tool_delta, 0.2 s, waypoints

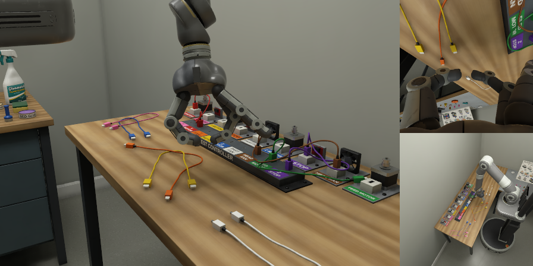R 10 277 763, 9 94 -32, 99 -11 -4, 19, tips 0 -22 158, 30 125 157, 0 20 160, -30 124 157. Base. Camera 378, 0 31 95, 100 1 0

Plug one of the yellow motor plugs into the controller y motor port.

R500476516499487489499t500499500i500500500m500500500r500501500 B500500500
